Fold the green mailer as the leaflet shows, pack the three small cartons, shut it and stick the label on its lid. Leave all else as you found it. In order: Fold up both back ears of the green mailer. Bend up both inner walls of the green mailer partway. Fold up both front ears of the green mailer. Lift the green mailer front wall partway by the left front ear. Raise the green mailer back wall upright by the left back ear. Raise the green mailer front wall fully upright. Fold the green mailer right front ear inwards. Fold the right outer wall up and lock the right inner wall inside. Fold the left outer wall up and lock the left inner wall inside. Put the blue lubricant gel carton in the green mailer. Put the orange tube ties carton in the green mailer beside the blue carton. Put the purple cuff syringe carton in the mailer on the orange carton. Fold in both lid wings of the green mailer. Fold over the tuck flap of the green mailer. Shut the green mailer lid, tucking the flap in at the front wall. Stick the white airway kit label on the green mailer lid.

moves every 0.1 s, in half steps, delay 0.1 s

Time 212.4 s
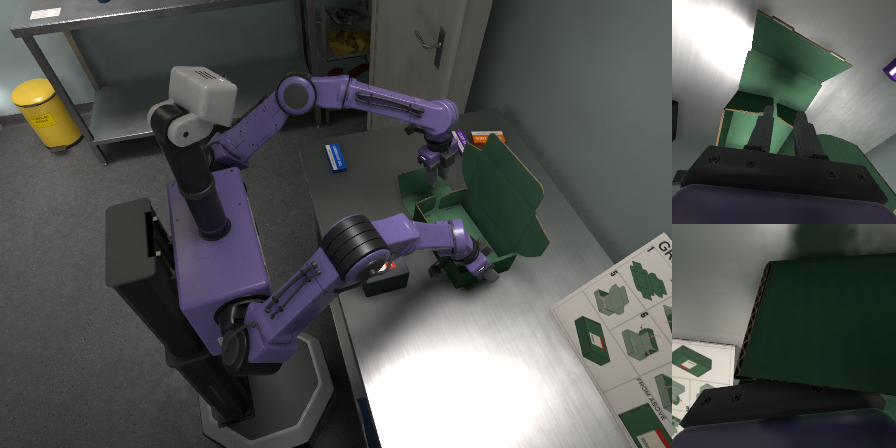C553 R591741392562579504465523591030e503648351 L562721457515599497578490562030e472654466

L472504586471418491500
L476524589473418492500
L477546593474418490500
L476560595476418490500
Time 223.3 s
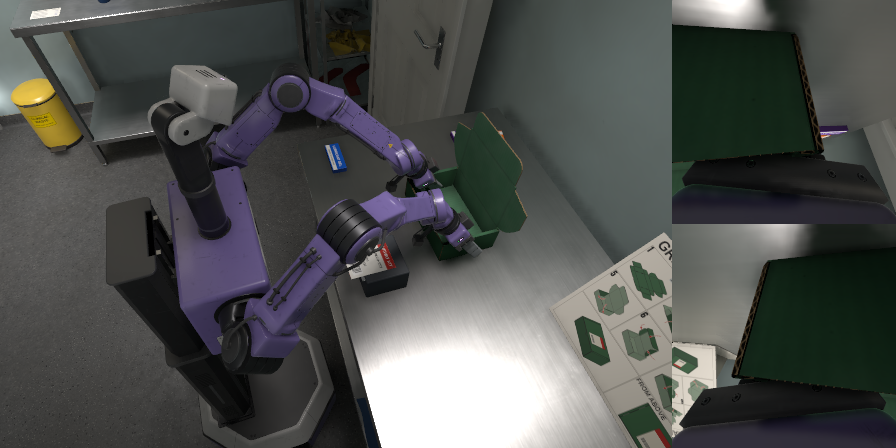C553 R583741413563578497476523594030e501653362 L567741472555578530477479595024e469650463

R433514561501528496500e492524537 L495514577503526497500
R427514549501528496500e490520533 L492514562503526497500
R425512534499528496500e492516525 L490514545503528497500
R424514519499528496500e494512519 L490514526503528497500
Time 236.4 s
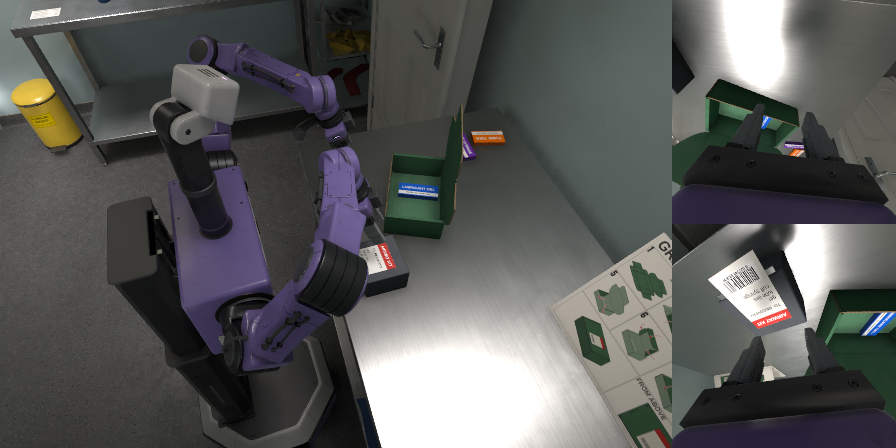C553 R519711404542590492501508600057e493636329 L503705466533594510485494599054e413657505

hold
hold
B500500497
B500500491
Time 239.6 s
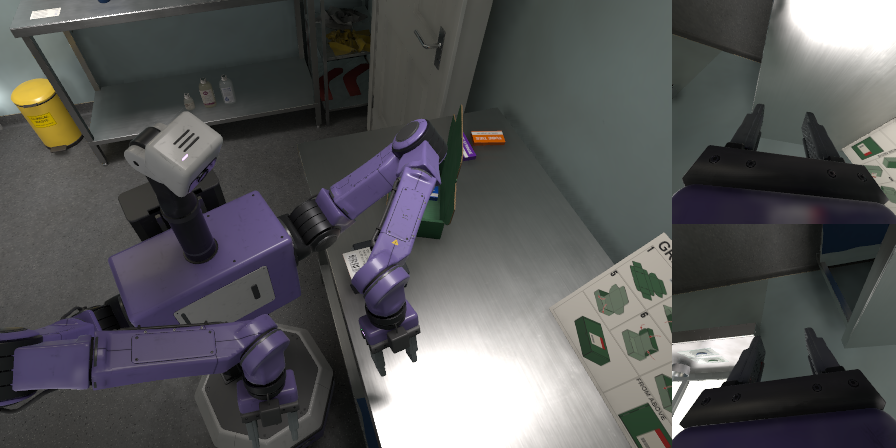C553 R464711290502590457597508522057e387636297 L521705320517594470593495537054e538656418

B500500445
B500500450
L502500502 B500500456
B500500462
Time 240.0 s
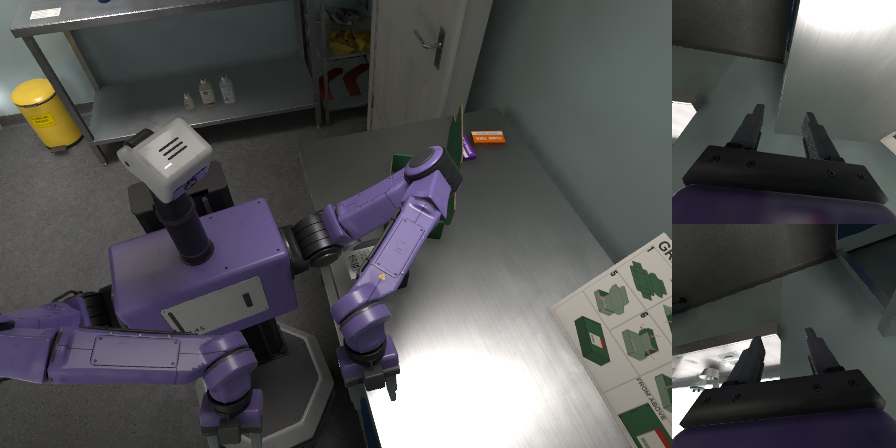C553 R449711284495590457599508506057e373636304 L510705304512594468598495521054e542656398

R502500500 B500500469
B500500475
B500500482
B500500489
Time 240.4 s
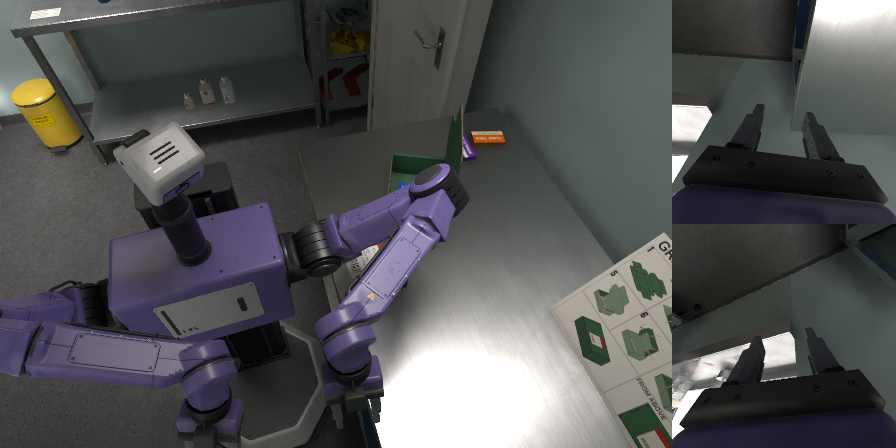C553 R441711281491590458600508497057e366636309 L503705297509594467599495513054e543656386

R502498500 L502500502500498500500 B500500495
B495500499
B486500500
B476500501
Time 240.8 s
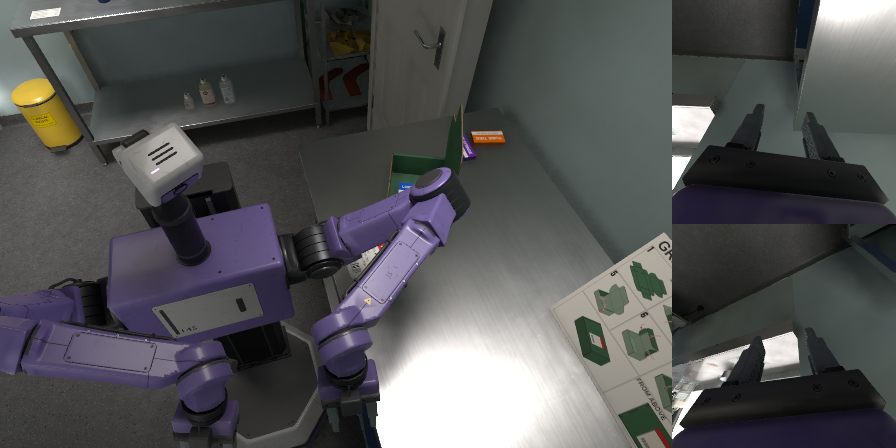C553 R439711282491590458600508496057e364636311 L502706296509594467599495512054e543656384

B467500501
B458500500
B450500500
B443500500
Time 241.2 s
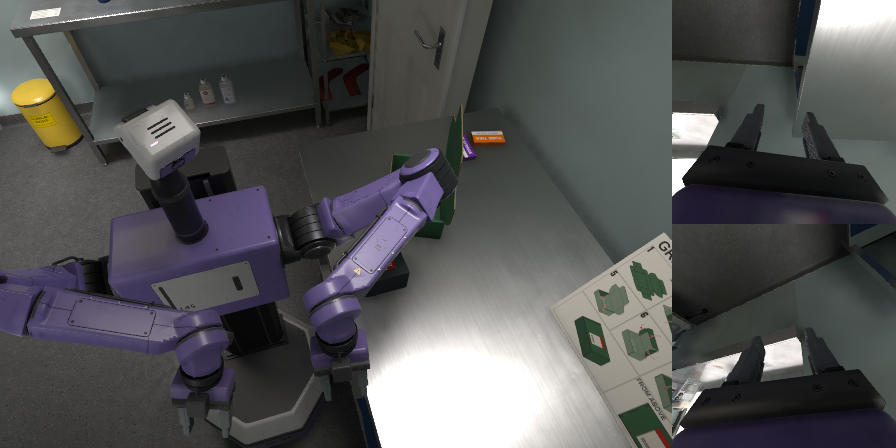C553 R435711297491590458600508496057e361636323 L497706312509594467599495512054e540656397

B438500500
B434500500
B431500500
B430500500
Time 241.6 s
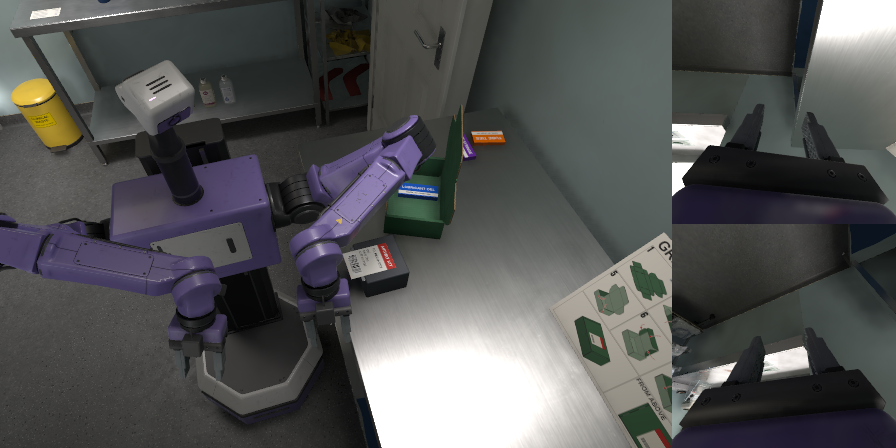C553 R428711323491590458600508496057e354636348 L490705338509594467599495512054e533656422

B430500500
B432500500
B436500500
B441500500
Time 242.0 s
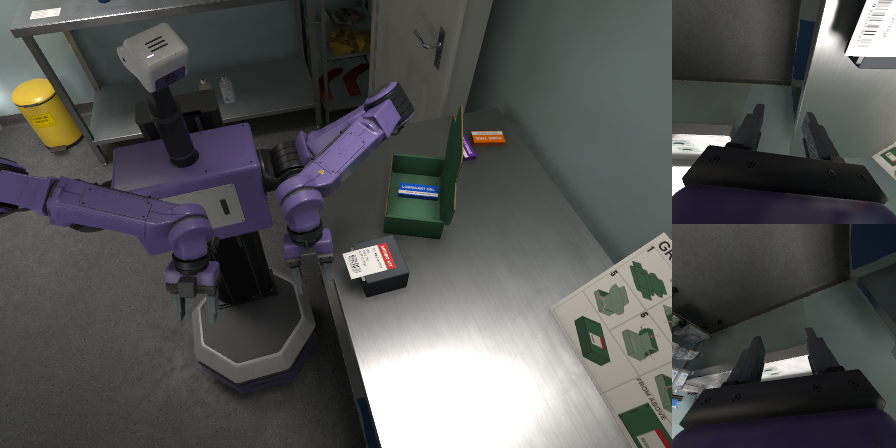C553 R419711352491590458600508496057e346636377 L482705366509594467599495512054e524656451

B446500500
B453500500
B462500500
B471500500
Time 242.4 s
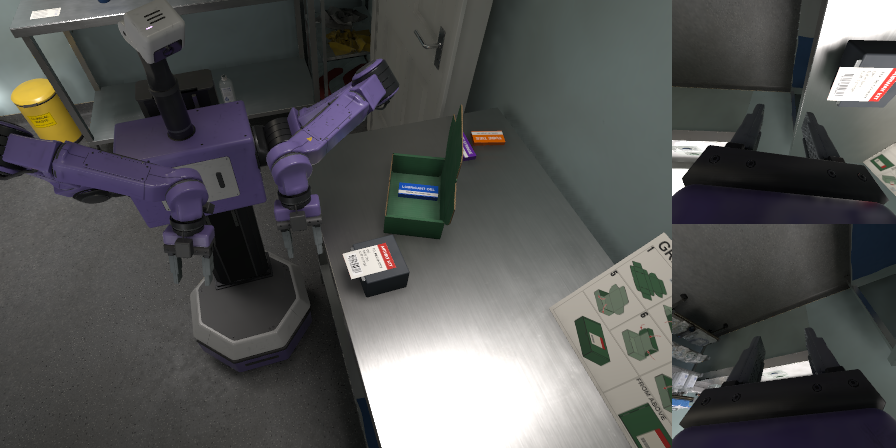C553 R413711373491590458600508496057e339636400 L476705388509594467599495512054e518656473

B481500500
B491500500
B498500504
B500500513
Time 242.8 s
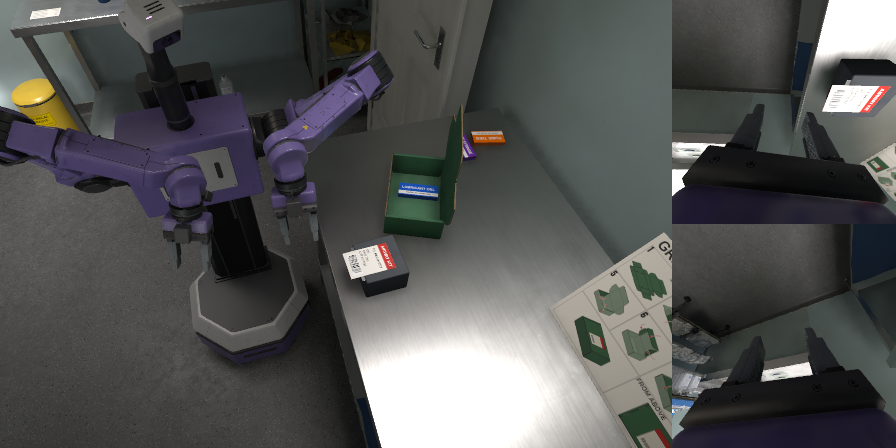C553 R411711380491590458600508496057e337636408 L474705395509594467599495512054e515656482

B500500526
B500500538
B500500549
R503500503500498500500 L502500502 B500500558
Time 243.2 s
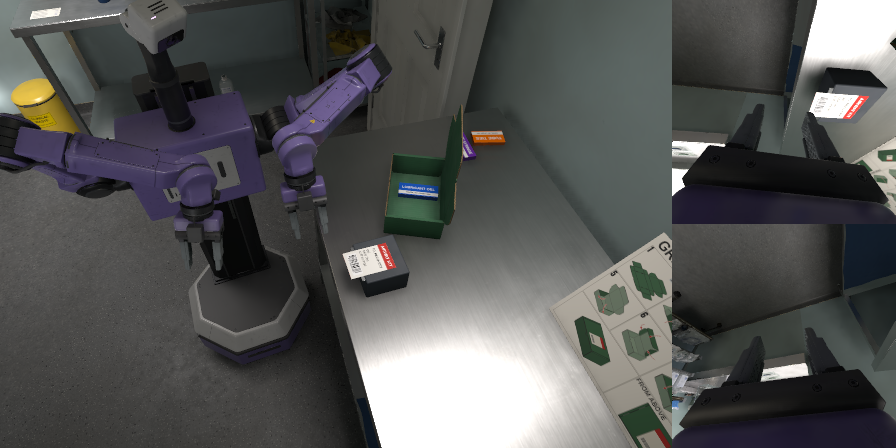C553 R420711381495590457600508504057e342636405 L481705401512594468598495520054e515656490

L502500500 B500500566
B500500572
B500500577
B500500579
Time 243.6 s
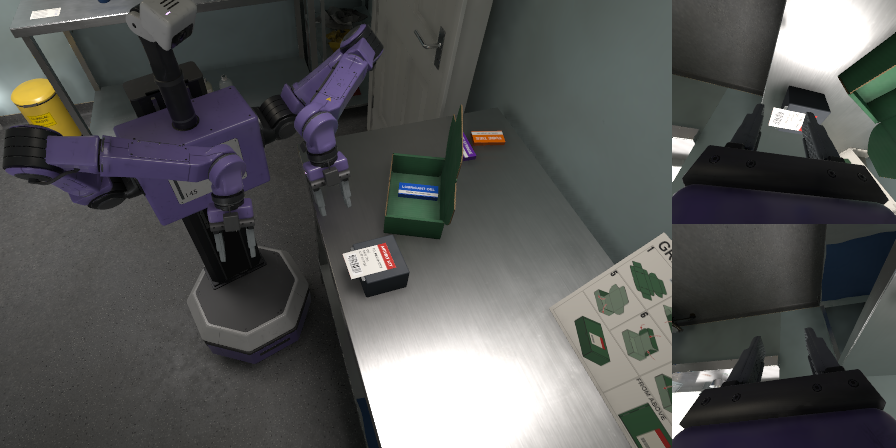C553 R439711389503590457597508525057e357636396 L495705421518594471592495540054e511656513

L500500502 B500500579
B500500577
B500500573
B500500567
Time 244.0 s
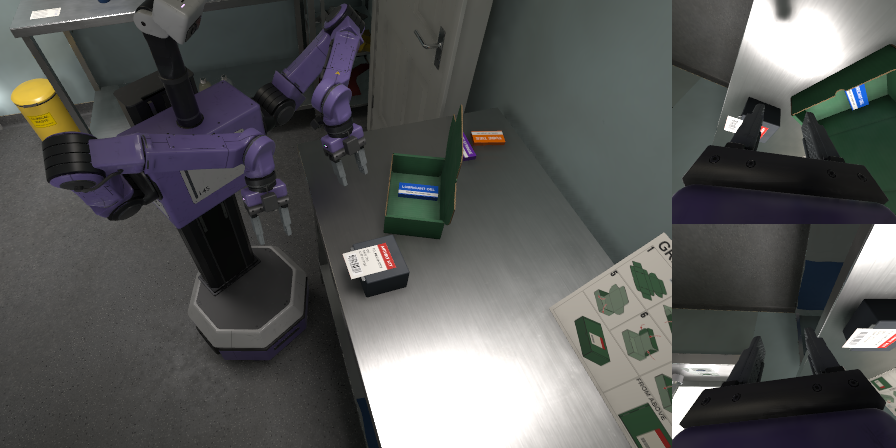C553 R459711402513590459588508546057e377636390 L506705446524594476580495560054e500657540

B500500560
B500500551
B500500541
R498500498 B500500529
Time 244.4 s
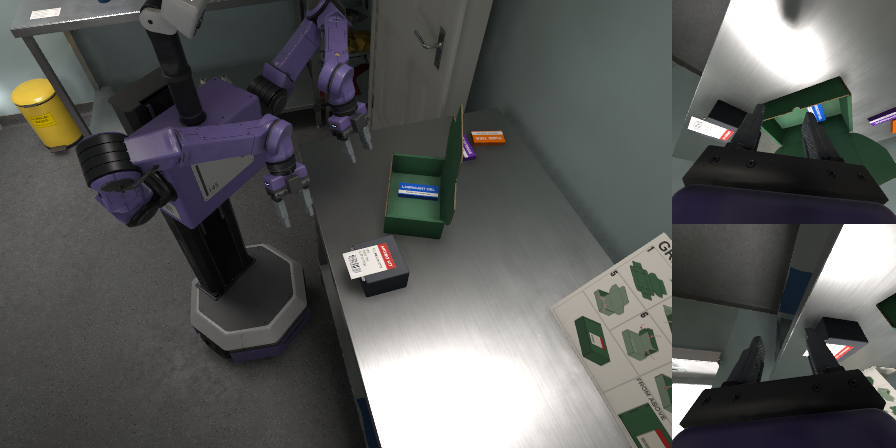C553 R471711415520590462579508561057e393636389 L510705466528594480569495572054e487657559

L499500496 B500500517
R497500495
hold
R498500498
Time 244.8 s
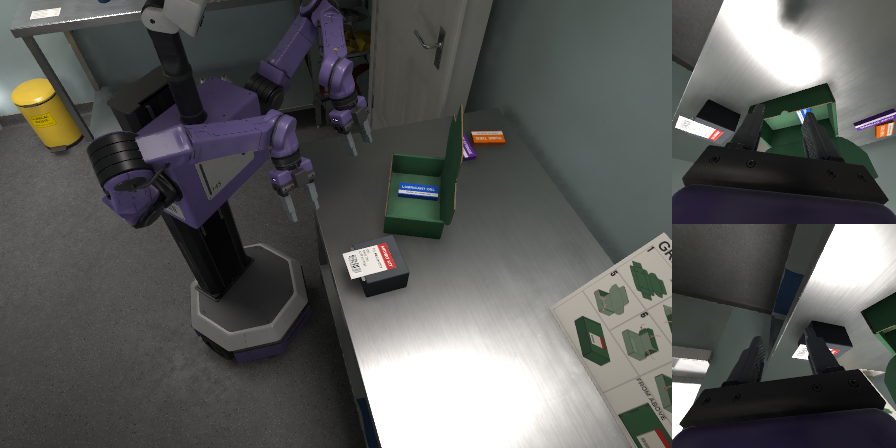C553 R474711418522590463576508564057e399636389 L510706471529594482566495575054e482656564

R500500500500502500500
hold
hold
hold
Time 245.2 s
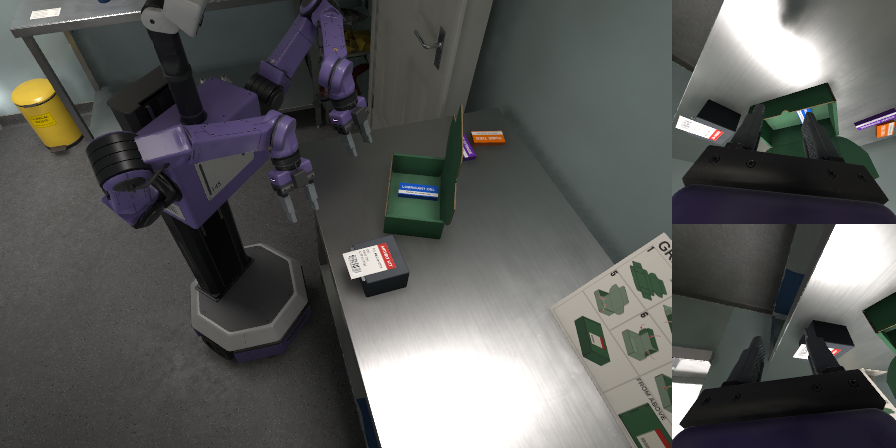C553 R473711418521590463577508563057e398636389 L510706471529594482566495575054e482656564

L530506531500496500517e516550528
L559512565498494498500e527600551
L582518591498490498500e529632562
L587520596498490498500e517630553
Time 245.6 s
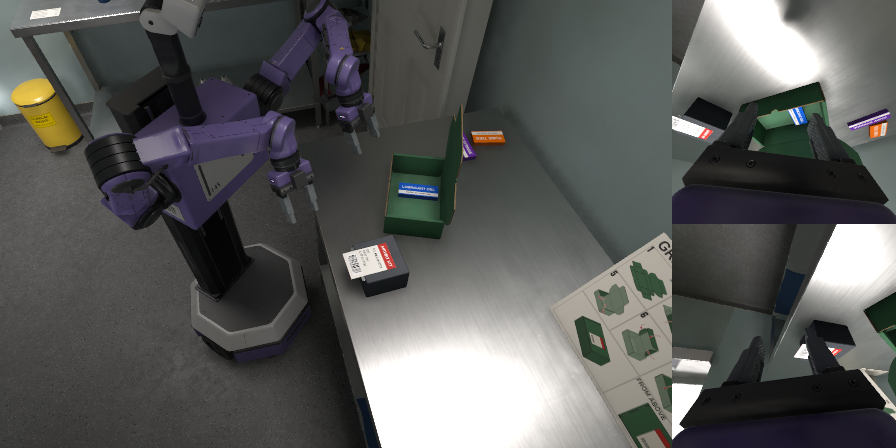C553 R473711417521590463577508563057e398636389 L516707477530594482564495577071e485664568

L587520596498488498500e502618544
L583518593498488498500e492602535
L583516593501488496500
L585516595501490496500
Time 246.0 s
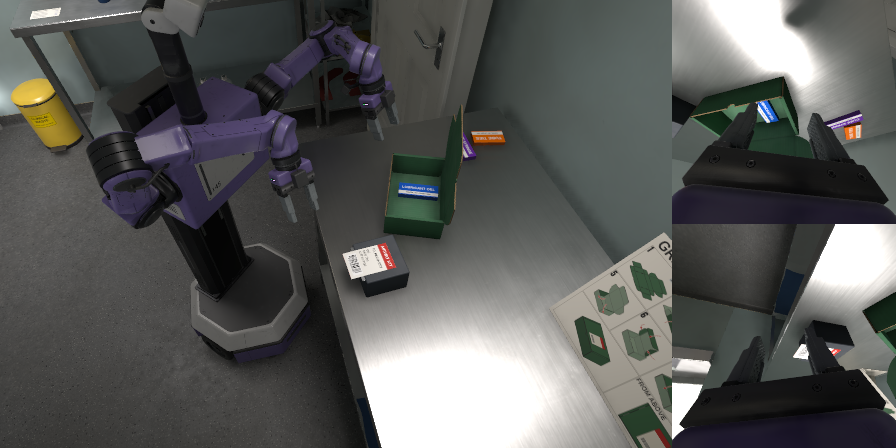C553 R473711418521590463577508563057e398636389 L532710495532593482558496581071e486687577

L589518596501490496500
L590518590498490498500
L597516578498488498500
L607512559499486496500
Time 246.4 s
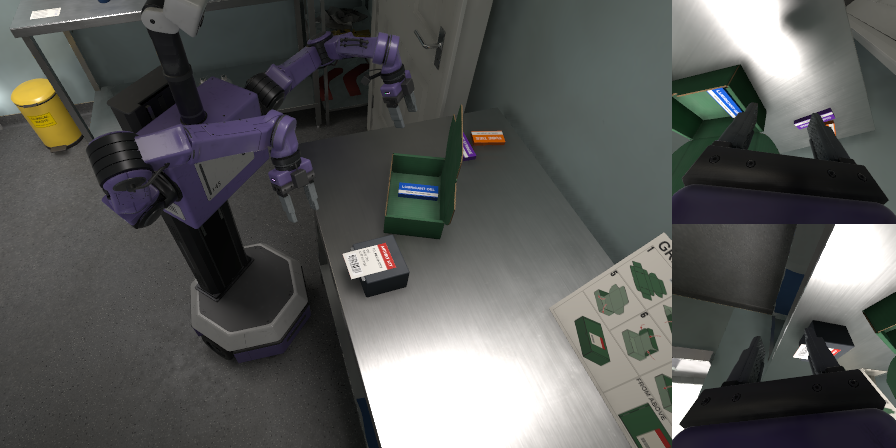C553 R473711418521590463577508563057e398636389 L548713512534593483553496584071e483697581

L617508537499484496500
L624504514499484496500
L627500494499484494500
L629498484499484494500
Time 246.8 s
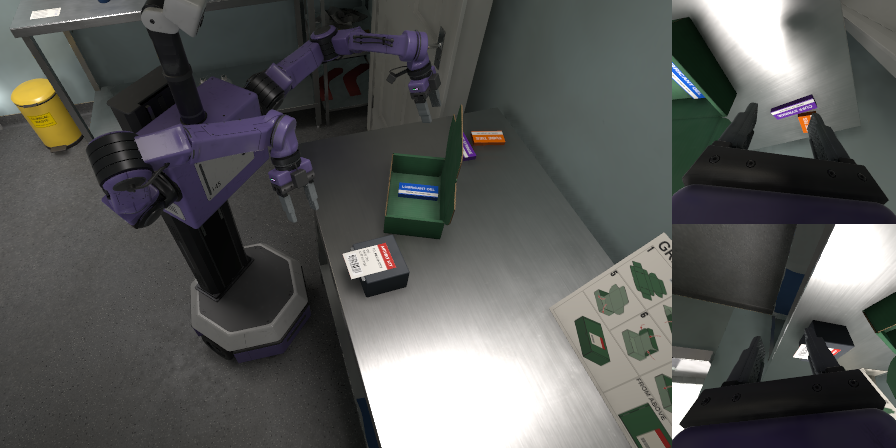C553 R473711418521590463577508563057e398636389 L569715518536592486545496589071e486691578

L628496478497484493500
L628498478497484493500
L627500482496480491500e561466395
L623508491496474491500e557488392
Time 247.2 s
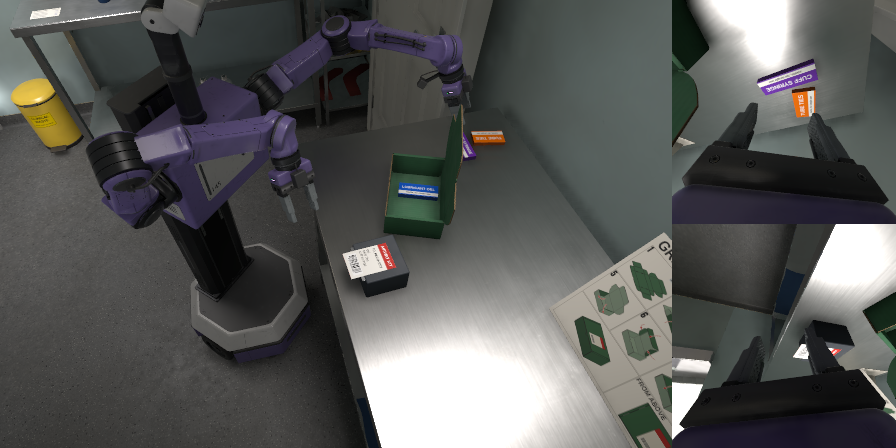C553 R473711418521590463577508563057e398636390 L592715515540591489535496593071e496676563

L598530518494460488500
L569556540493450486500
L543584547493454486500
L527596535494470490500
